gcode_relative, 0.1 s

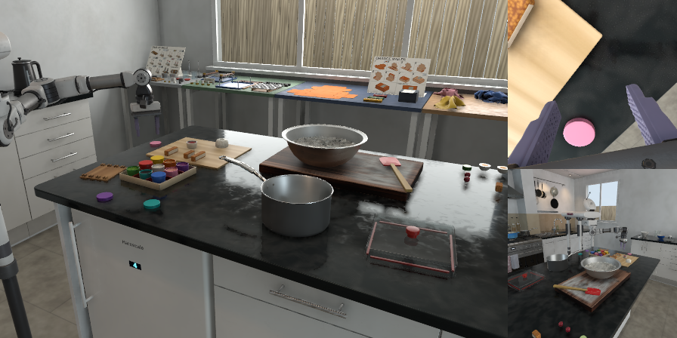R 794 -100 82, -1 -1 -100, -80 60 0, 66. Base. Camera -433 -1302 557, 81 47 -36, 50 -87 0

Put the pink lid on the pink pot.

G91 G1 X18.6 Y9.3 Z-4.8 A0.1 B-0.3 C-0.8 S66.4
